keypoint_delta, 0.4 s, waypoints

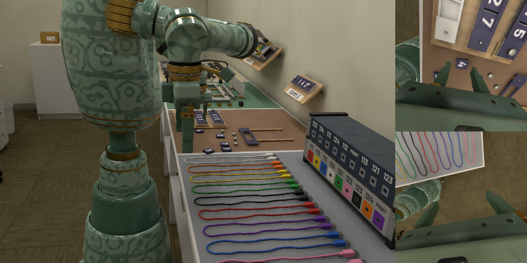R -21 268 702, 0 100 0, 15 0 -99, 110. L 16 492 1522, 0 100 1, 98 0 17, 47. Base. Camera 557, 1 34 94, 100 -3 0

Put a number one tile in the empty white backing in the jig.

R500500500 L575500365499501500500500497 B500500500
